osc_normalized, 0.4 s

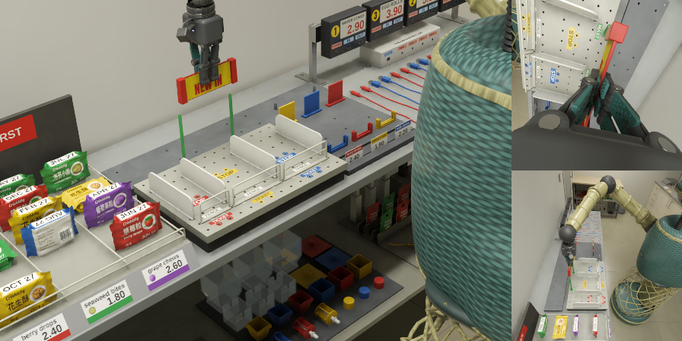R 750 115 210, 0 -1 -100, 100 -4 0, 3. Camera -571 1155 975, 64 -57 -52, -68 -73 -4

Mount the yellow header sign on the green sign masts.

[-0.019, 0.068, -0.105, 0.000, 0.000, 0.000, 1.00]
